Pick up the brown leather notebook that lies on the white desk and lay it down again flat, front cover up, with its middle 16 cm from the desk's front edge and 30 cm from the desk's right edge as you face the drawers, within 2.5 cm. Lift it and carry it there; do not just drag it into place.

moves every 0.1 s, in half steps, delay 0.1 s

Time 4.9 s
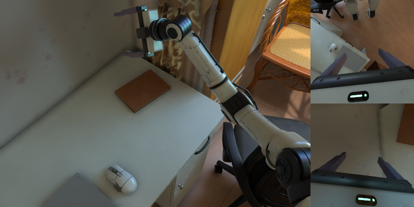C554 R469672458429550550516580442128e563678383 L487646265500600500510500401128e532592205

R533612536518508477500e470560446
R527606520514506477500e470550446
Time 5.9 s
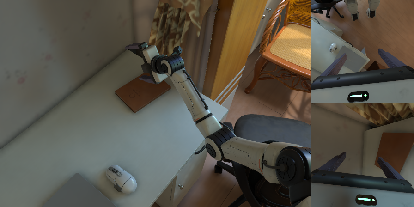C554 R478711463447559561538581456128e551698363 L487646264500600500510500401128e532592205

hold
hold
R500514500498500498487
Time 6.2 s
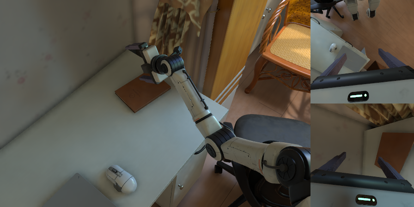C554 R478711463447559561538581456128e551698362 L487646265500600500510500401128e532591205

R502534500496500496460
R502558498494498494460
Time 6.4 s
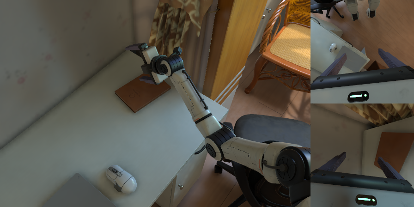C554 R478713463448560561539580455128e551698363 L487646264500600500510500401128e532591205

R502576498491498493460
R502582498489500491500
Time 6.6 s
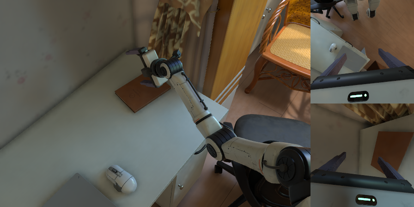C554 R478721463449563559541578453120e552698363 L487646265500600500510500401128e532591205

R502576498489502493460e490496501
R502560498494500494460
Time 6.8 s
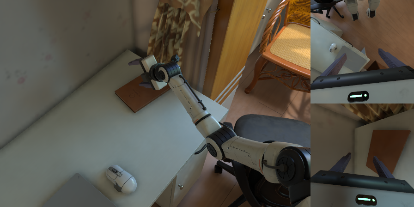C554 R478729463451567556544574450078e552698363 L487646265500600500510500401128e532591205

R500542498496500496477
R502520500
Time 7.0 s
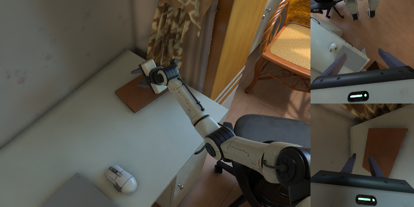C554 R478736463452569555545573448046e551697363 L487646265500600500510500401128e532592205

hold
hold
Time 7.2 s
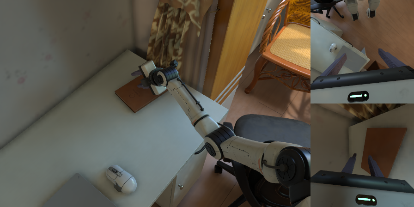C554 R478737463453569555545572448046e551697363 L487646265500600500510500401128e532592205

hold
R500502500
R500508500
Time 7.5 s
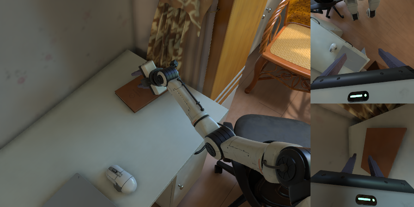C554 R479737463453569555545572448046e551697363 L487646265500600500510500401128e532592205

R500510500
R500512500
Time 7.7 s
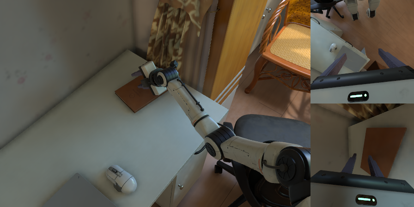C554 R479738463453569554545572448046e551697363 L487646265500600500510500401128e532592205

R500512500
R500512500
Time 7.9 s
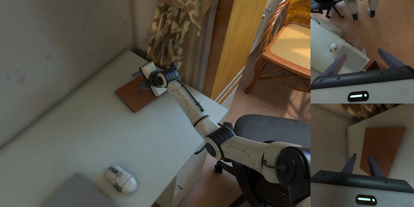C554 R479739463453569554545572448046e551697363 L487646265500600500510500401128e532592205

R500512498
R500510500
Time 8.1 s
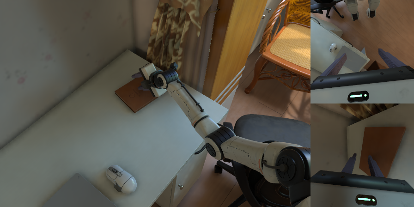C554 R479741463453569554545572448046e551697363 L487646265500600500510500401128e532592205

R500510500
R498510500
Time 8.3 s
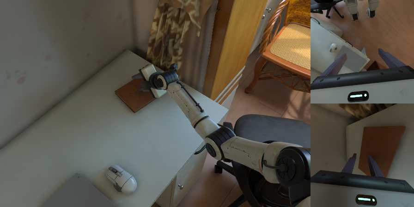C554 R479742463453569554545572448046e551697363 L487646265500600500510500401128e532592205

R500512500
R500512500
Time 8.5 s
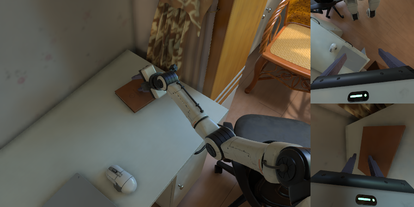C554 R478743463453569554545572448046e551697363 L487646265500600500510500401128e532592205

R500510500
R500516500
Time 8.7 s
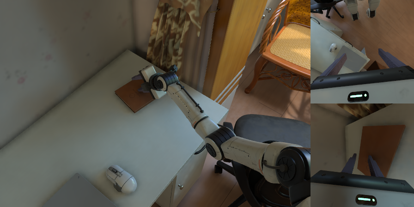C554 R478743463452569555545572448046e551697363 L487646264500600500510500401128e532592205

R500502500
hold
